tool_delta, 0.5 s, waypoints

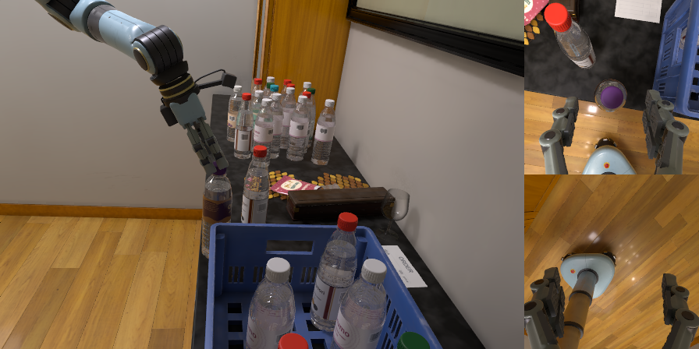R -497 283 2, 0 100 0, -64 0 -77, 104. L -68 325 709, 44 89 8, 23 -2 -97, 75. Camera 1382, 4 44 89, 100 -9 0

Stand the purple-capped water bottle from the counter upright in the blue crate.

R500500500 L500499525500501500491
